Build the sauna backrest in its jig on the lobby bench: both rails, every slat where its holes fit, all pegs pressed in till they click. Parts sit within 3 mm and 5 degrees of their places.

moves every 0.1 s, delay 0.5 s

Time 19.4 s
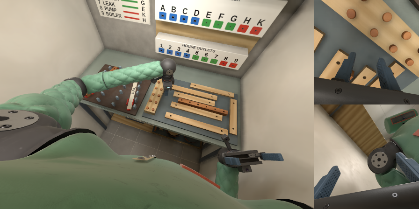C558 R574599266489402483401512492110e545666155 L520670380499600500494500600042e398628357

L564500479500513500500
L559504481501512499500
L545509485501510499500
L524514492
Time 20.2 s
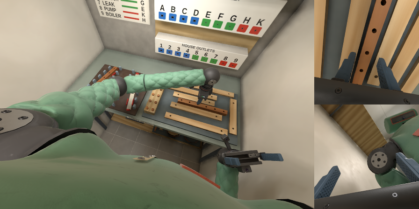C558 R573599266490402483401512492110e544666155 L571672364500600500531500595042e446633363

hold
L499501500
L499506501
L499513502
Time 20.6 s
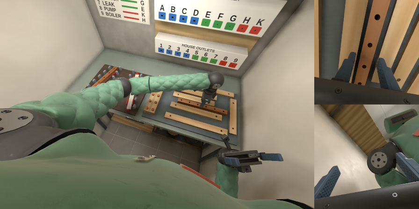C558 R573599266489402483401512492110e544666155 L573676363500600500532500595042e448634362

L499519502
L499520501
L499516499
L499510499
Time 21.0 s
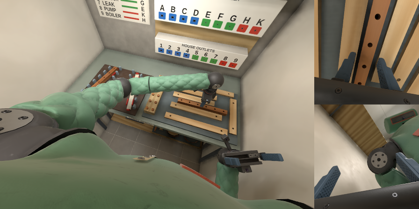C558 R573599266489402483401512492110e544666155 L573677364500600500532500595042e448634361

L499504499
hold
hold
hold
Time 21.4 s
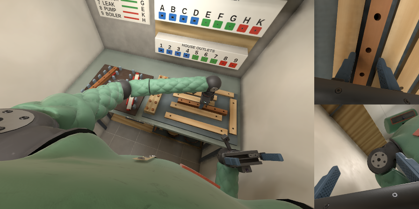C558 R573599266489402483401512492110e544666155 L573685364500600500532500595042e448636359

hold
L499499499500500500460
L499499499500500500460
L499498499500500500460
L499498499500500500463
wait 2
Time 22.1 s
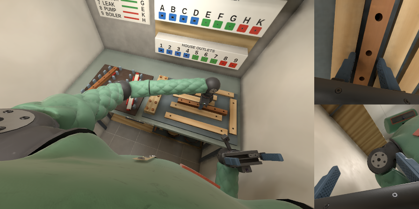C558 R573599266489402483401512492110e544666155 L573687364500600500532500595042e448637359

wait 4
L499494500
L499486500
L499472499
L499456499
L489450502500496500500
L471456508500488500500e477489510
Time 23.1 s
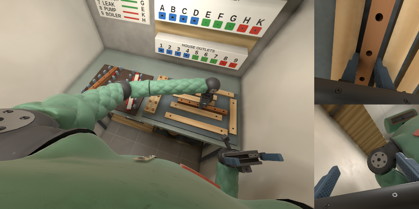C558 R573599266489402483401512492110e544666155 L573687364500600500532500595029e448637359

L453472512500481500500
L444487515500477500500
L439497516499475500500e444501493
L438501516499474500500e440489499
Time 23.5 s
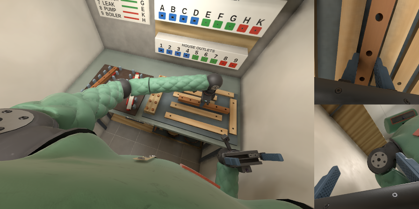C558 R573599266489402483401512492110e544666154 L573674364500600500532500595029e447633363

L440501515500474500500e441487498
L440501516500474501500
L441501515500475501500
L439500516500474501500
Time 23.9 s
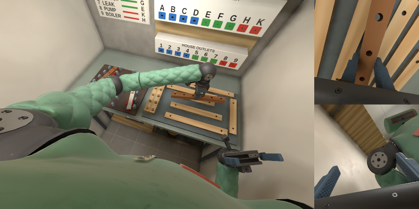C558 R573598266489402483401512492110e544666154 L554664370500600500505500600029e427632362

L440500516500474500500
L440500515500474500500
L440501515500475500500
L441501515500475501500
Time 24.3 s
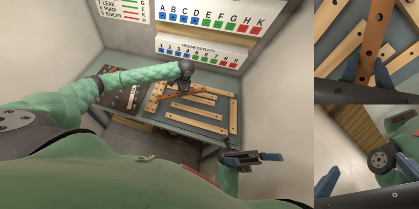C558 R573598266489402483401512492110e545666154 L530665376500600500468500595029e404629359

L442501516500475501500
L443500515500475500500
L442500515500474500500e456480478
L441500515501474500500
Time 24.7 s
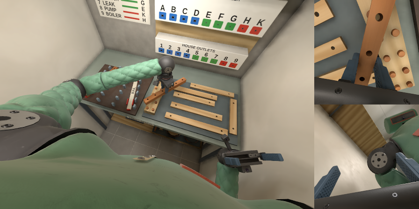C558 R573598266489402483401512492110e545666155 L505666383501600500436501577029e382626350

L443501515500476501500
L447504513500478501500
L459508511500482501500
L476512505500489500500
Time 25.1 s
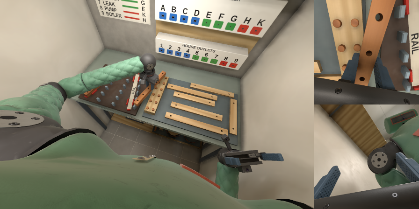C558 R574599266489402483401512492110e545666155 L481667390501600499413501549029e364620340

L491510502
L498505500
hold
hold
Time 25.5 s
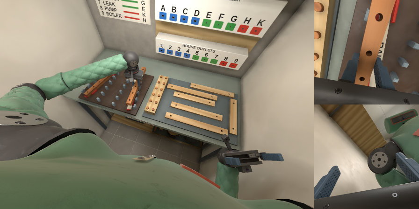C558 R574599266489402483401512492110e546666155 L459669397500600500401500516029e350612332

hold
hold
hold
L501498498
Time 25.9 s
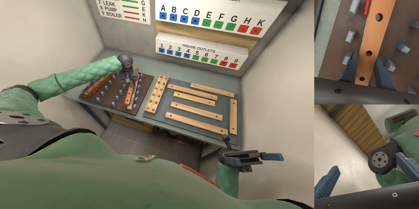C558 R574599266489402483401512492110e546666155 L455673398500600499401500510029e349613330

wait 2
L501497499501499500500
hold
L500499499
L500505499
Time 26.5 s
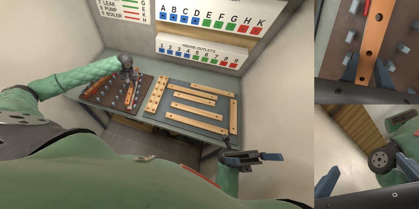C558 R574599266489402483401512492110e546666155 L455673398500600499401500510029e349613330

L501511499
L501516500
L501517500
L501515499
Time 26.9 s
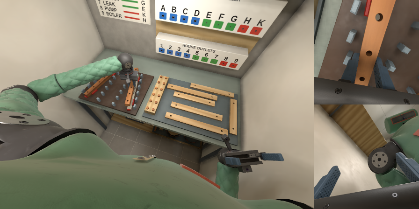C558 R574599266489402483401512492110e546666155 L455673398500600500400500510029e349613330

L501511499
L500507499
L500506499
L501503499
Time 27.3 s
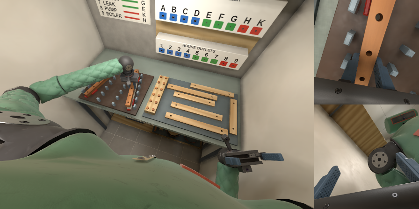C558 R574599266489402483401512492110e546666155 L455680398500600500400500510029e350615329

hold
hold
hold
L500499499500499500513
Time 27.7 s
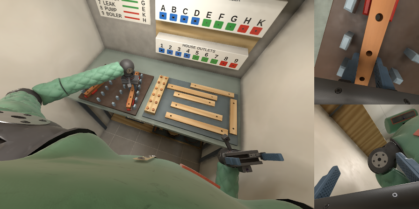C558 R574599266489402483401512492110e546666155 L455684398500600500400500510029e351617328

hold
hold
hold
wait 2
L501498498
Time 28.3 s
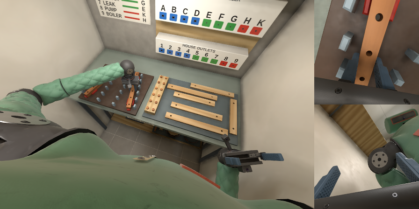C558 R574599266489402483401512492110e546666155 L455685398500600500400500509035e351617328

hold
L501493499
L500485499
L507474500500503500500
L519464500500508500500
L536466502500514500500
L552480503500521500500
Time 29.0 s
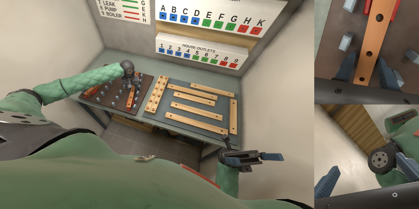C558 R574599266489402483401512492110e546666155 L455684398500600500400500509042e351617328

L564492504500525500500
L568497504500527501500
L565498504500527501500e553513533
L566497503500527500500e554509532
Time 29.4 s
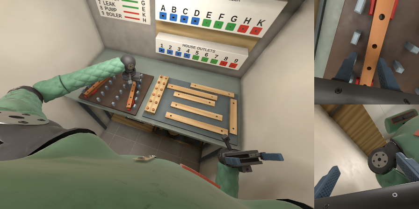C558 R574599266489402483401512492110e546666155 L462672399500600500402500519042e355616334

L566497504500527499500e555507531
L565498503500526499500
L566497504501527500500
L568497504501527500500
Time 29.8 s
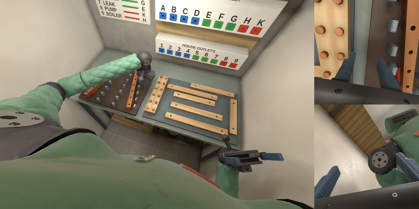C558 R574599266489402483401512492110e545666155 L488671401500600500416500554042e375624346

L567497504500527500500
L567498504500527499500
L565497504501527499500
L565498503501526500500
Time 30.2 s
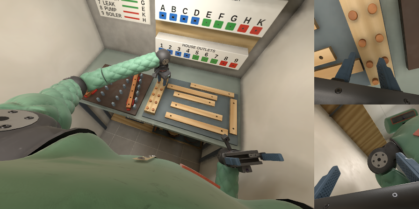C558 R574598266489402483401512492110e545666154 L515670403500600500443500582042e398626358

L567497503501527500500
L565498504500526500500
L564500504500526499500
L558505504501524499500e559486505
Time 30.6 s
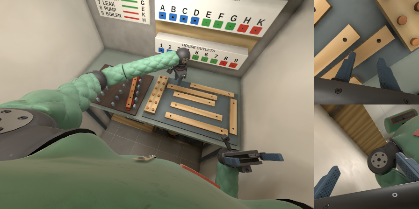C558 R573598266489402483401512492110e544666154 L541670405500600499478501597042e421624367

L543511502501518499500e545490501
L521516501501509499500
L505515500
hold
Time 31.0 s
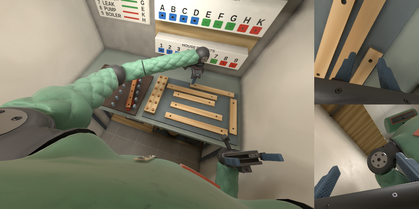C558 R573598266489402483401512492110e544666154 L569670407499600499516501599042e448619372

L498500500500500500500
hold
hold
L505500497500500499506
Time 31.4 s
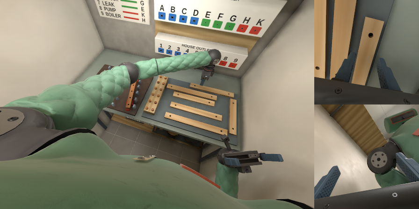C558 R573599266490402483401512492110e543666154 L580677407500600500533500595042e459618371

L513501494
L526502490500500500500
L536504487
L541509485
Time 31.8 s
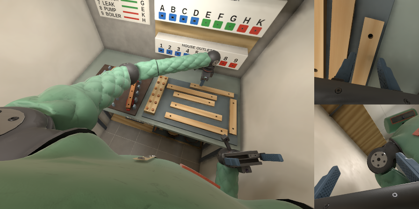C558 R573599266489402483401512492110e544666154 L581677408500600500533500595042e460618371

L537514486
L525518490
L510519495
L501518499
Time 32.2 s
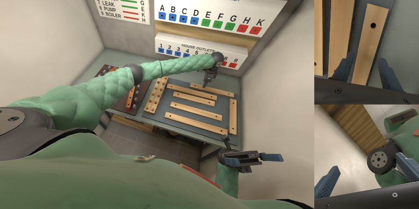C558 R573599266489402483401512492110e544666154 L591679404500600500533500595048e469618369

L498514500
L499507499
hold
L500498499
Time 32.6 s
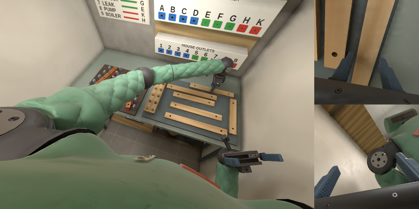C558 R573599266490402483401512492110e543666154 L601686401499600500533500595048e480620365

hold
hold
hold
L497498500
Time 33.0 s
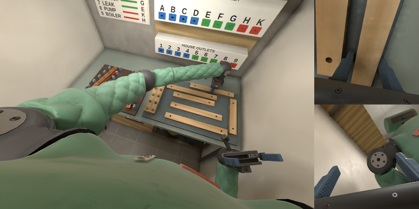C558 R573599266489402483401512492110e544666154 L602690400500600500533500595048e482622363

L496498500
hold
hold
hold
L499498500500500500460
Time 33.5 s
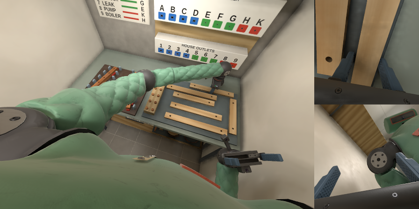C558 R573599266489402483401512492110e543666154 L601690401500600500533500595048e481622363

L499498500500500500460
L499498499500500500460
L499498499500500500460
L499498499500500500490
L499498499500500500490
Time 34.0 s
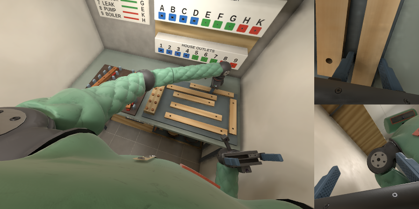C558 R573599266489402483401512492110e543666154 L601690401500600500533500595048e481622363

L499498499500500500490
hold
hold
hold
L498496500
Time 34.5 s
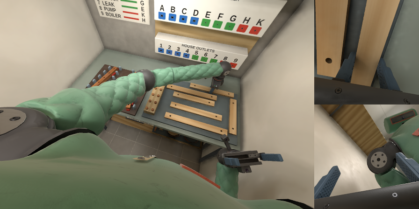C558 R573599266489402483401512492110e543666154 L601690401500600500533500595041e481622363

L498489500
L498478500e499491506
L495463499e494486511
L485454500
L465458503
L446472505
L435486506
L432494506
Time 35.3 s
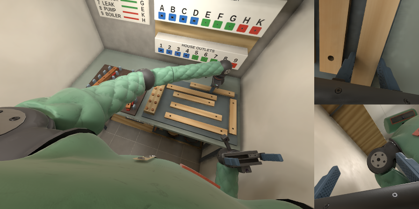C558 R573599266489402483401512492110e543666154 L601685401500600500533500595041e479619366

L432498505e438502504
L433498506500500500500e438499502
L432499506e437499499
L431499506e438498496
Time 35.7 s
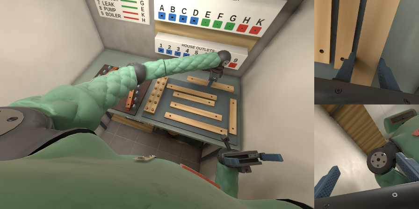C558 R573599266489402483401512492110e543666154 L585671402500600500533500595041e459617372

L432498505
L433498505
L433499505
L433498506
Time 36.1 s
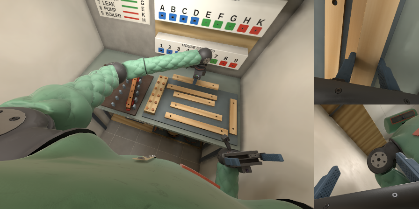C558 R573599265489402483401512492110e544666154 L559670405500600501533499594041e433618372

L434498505
L434498505
L434498506
L433498505e448481482
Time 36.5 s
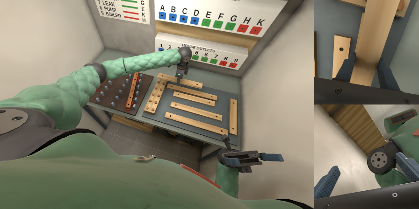C558 R573599266489402483401512492110e545666154 L531670407500600500533500595041e408616369

L435498505e450479481
L434497506
L435498505
L434498505
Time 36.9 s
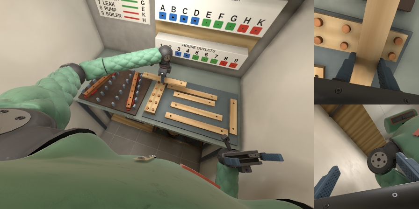C558 R573598266489402483401512492110e545666154 L504670410500600500533500594041e384610362

L434497505
L435497505
L434497505
L436499505
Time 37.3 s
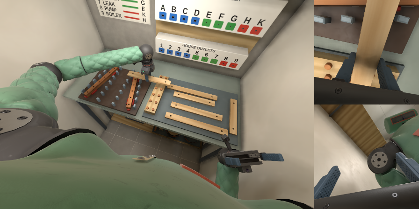C558 R574598266489402483401512492110e545666154 L477670413500600500533500594041e364601353

L441502504
L451505504500499501500e480482483
L470509502e490490491
L486510501
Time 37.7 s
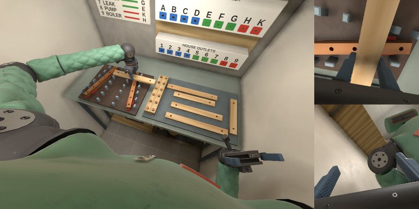C558 R574598266489402483401512492110e546666154 L450669416501600500533500595041e347592342

L495507499
hold
hold
hold
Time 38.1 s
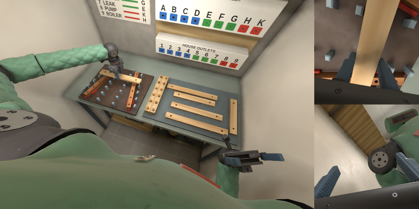C558 R574599266489402483401512492110e546666155 L428672418500600500532500595041e339584335

hold
hold
L503498498
L504498498
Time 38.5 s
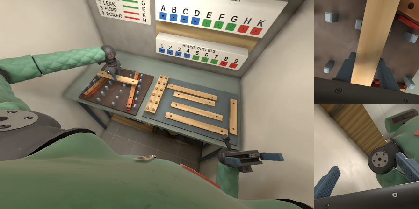C558 R574599266489402483401512492110e546666154 L425675418500600500532501595041e338585334

hold
hold
hold
L499504499
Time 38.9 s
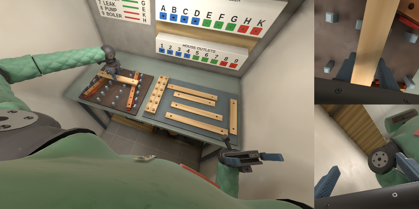C558 R574599266489402483401512492110e546666155 L425675418500600500532501595041e338585334

L499509499501501500500
L499511499
L500509499
L500508499500500500500
L501507499
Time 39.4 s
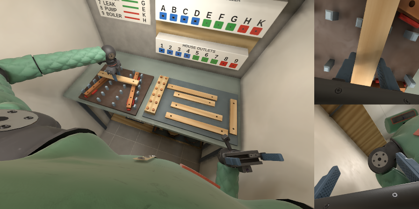C558 R574599266489402483401512492110e546666155 L426675418500600500532500595041e338585334

hold
L501500499
hold
hold
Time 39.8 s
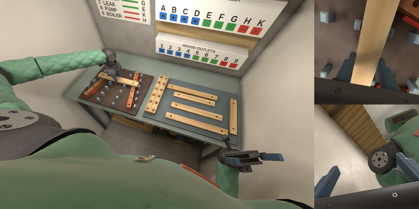C558 R574599266489402483401512492110e546666155 L425680418500600500533500594041e339587334

L500499499500500500510
L500499499500500500507
hold
hold
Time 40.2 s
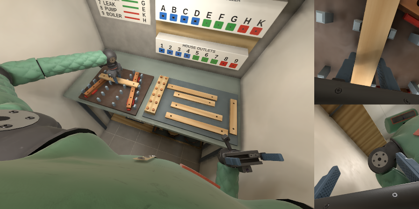C558 R574599266489402483401512492110e546666155 L425682418500600500533500594041e339588335

hold
hold
hold
hold
L501494499
